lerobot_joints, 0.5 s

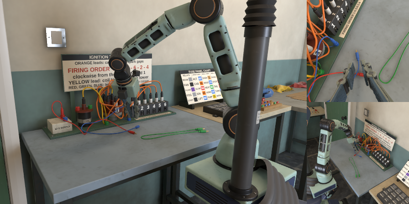R joints -38 15 -6 108 -33 59 -76, 479 129 89, 29 -39 -87, -80 -60 0, 21. Torso joints 164. Base. Camera -398 655 387, 79 -57 -23, -58 -81 2
{"j1.pos": -38.3, "j2.pos": 15.1, "j3.pos": -6.1, "j4.pos": 108.3, "j5.pos": -33.0, "j6.pos": 58.8, "j7.pos": -76.1, "grip.pos": 15, "t1.pos": 163.6, "forward.pos": 0.0, "left.pos": 0.0, "turn_left.pos": 0.0}

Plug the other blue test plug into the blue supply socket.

{"j1.pos": -37.0, "j2.pos": 16.9, "j3.pos": -6.8, "j4.pos": 108.6, "j5.pos": -33.5, "j6.pos": 56.7, "j7.pos": -76.2, "grip.pos": 13, "t1.pos": 163.6, "forward.pos": 0.0, "left.pos": 0.0, "turn_left.pos": 0.0}
